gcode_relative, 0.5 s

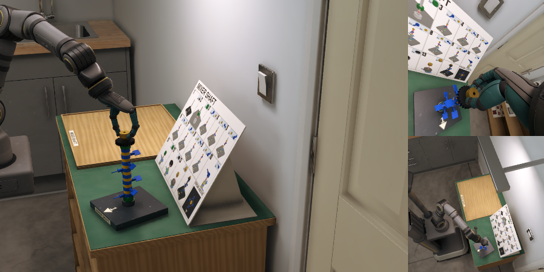R 410 -303 230, -1 2 -100, 80 -60 -2, 18, tips 13 24 104, 20 54 106, 5 55 106. Base. Camera 176 -1611 760, 30 87 -38, 95 -32 0

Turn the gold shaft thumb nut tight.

G91 G1 X1.0 Y-0.5 Z0.9 A-0.3 B-0.6 C-53.7 S3.2
